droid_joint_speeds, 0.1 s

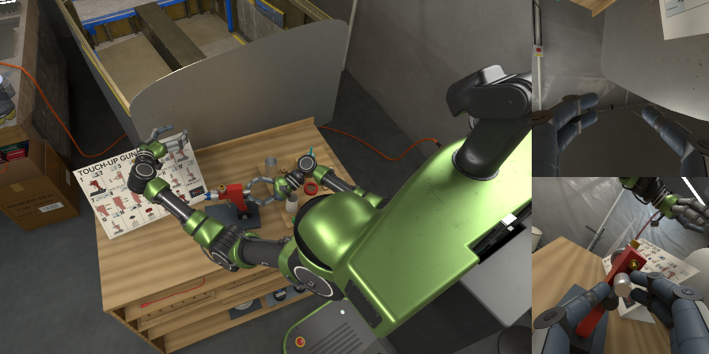R joints -16 12 81 66 -84 -28, 561 135 1048, 41 91 1, 70 -32 64, 23, tips 0 -21 145, 12 19 146, -12 19 147. L joints 23 38 70 67 -53 -154, 792 284 1248, 42 -90 -11, 91 42 -4, 51, tips 0 34 145, 12 -33 146, -12 -34 146. Torso joints 736. Base. Camera -84 457 2066, 52 -32 -79, -53 -85 -1

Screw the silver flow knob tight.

[0.00, -0.01, 0.01, 0.00, 0.00, 0.01, 0.82, 0.000, 0.000, 0.000, 0.000, 0.000, 0.000, 0.000, 0.000, 0.000, 0.00, 0.00, 0.01, 0.00, 0.00, 0.00, 0.60, 0.000, 0.000, 0.000, 0.000, 0.000, 0.000, 0.000, 0.000, 0.000, 0.000, 0.000, 0.000, 0.00]
